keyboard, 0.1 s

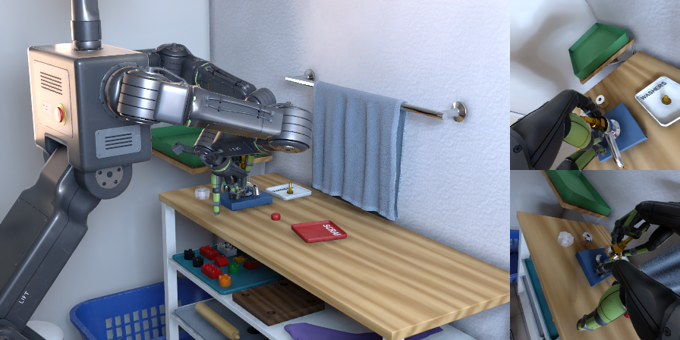R -78 647 1939, 2 100 7, 40 -7 91, 92, tips 15 -7 124, 24 101 125, 6 100 125, -10 40 66, -21 39 60. L -30 575 2038, -1 100 0, 52 1 -85, 22, tips 14 -28 124, 24 -64 125, 6 -67 126, -10 -43 56, -22 -42 51. Base. Camera 681, 0 28 96, 100 0 0

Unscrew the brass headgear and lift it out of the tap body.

R> x2 L> z13 thumb 0 3 0 index 0 -5 0 middle 0 -4 0 ring 0 0 2 little 0 1 2
